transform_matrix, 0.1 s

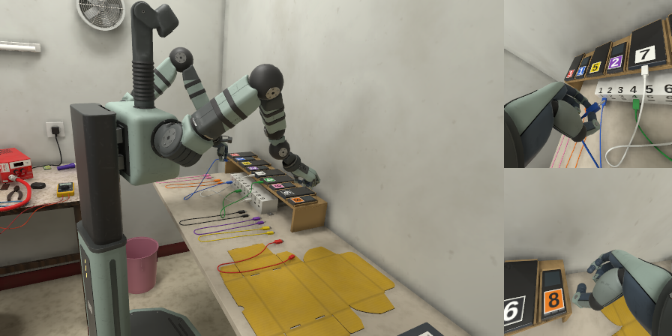R 523 -317 201, 40 29 -87, 57 -82 -1, 14, tips 14 21 90, 14 58 92, 6 36 62, -8 34 55. L 466 120 168, 9 -10 -99, -81 -58 -1, 2, tips 14 -28 91, 15 -48 92, 6 -37 53, -8 -36 47. Base. Camera -371 -1027 647, 62 71 -33, 77 -64 8
right matrix: 0.718 0.570 0.400 0.523 0.493 -0.822 0.287 -0.317 0.492 -0.008 -0.870 0.201; gripper: 0.014; thumb: 0.014 0.021 0.090; index: 0.014 0.058 0.092; middle: 0.006 0.036 0.062; ring: -0.008 0.034 0.055
left matrix: 0.575 -0.814 0.085 0.466 -0.808 -0.581 -0.100 0.120 0.131 -0.011 -0.991 0.168; gripper: 0.002; thumb: 0.014 -0.028 0.091; index: 0.015 -0.048 0.092; middle: 0.006 -0.037 0.053; ring: -0.008 -0.036 0.047
base: 0.000 0.000 0.000

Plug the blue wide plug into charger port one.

right matrix: 0.718 0.570 0.400 0.523 0.493 -0.822 0.287 -0.317 0.492 -0.009 -0.870 0.200; thumb: 0.015 0.020 0.091
left matrix: 0.695 -0.713 0.093 0.475 -0.710 -0.701 -0.066 0.146 0.113 -0.020 -0.993 0.175; gripper: 0.000; thumb: 0.015 -0.044 0.081; index: 0.019 -0.032 0.081
